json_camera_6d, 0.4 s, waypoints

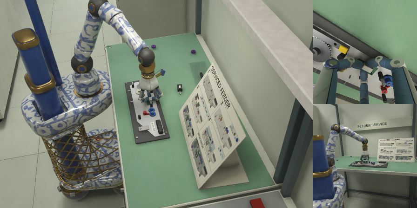R -29 -22 1635, 6 72 69, 22 67 -71, 13, tips 0 -14 131, 14 6 132, -14 5 132. Base. Camera 1093, -7 -74 -67
{"arm": {"position": [-0.029, -0.022, 1.635], "rotation": [0.974, -0.190, 0.121, 0.219, 0.666, -0.714], "gripper": 0.013, "thumb": [0.000, -0.014, 0.131], "index": [0.014, 0.006, 0.132], "middle": [-0.014, 0.005, 0.132]}, "base": [0.000, 0.000, 0.000]}

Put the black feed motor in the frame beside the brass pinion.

{"arm": {"position": [-0.029, -0.024, 1.633], "rotation": [0.974, -0.191, 0.121, 0.219, 0.662, -0.717], "gripper": 0.017, "thumb": [0.000, -0.016, 0.131], "index": [0.015, 0.007, 0.132], "middle": [-0.015, 0.008, 0.132]}, "base": [0.000, 0.000, 0.000]}
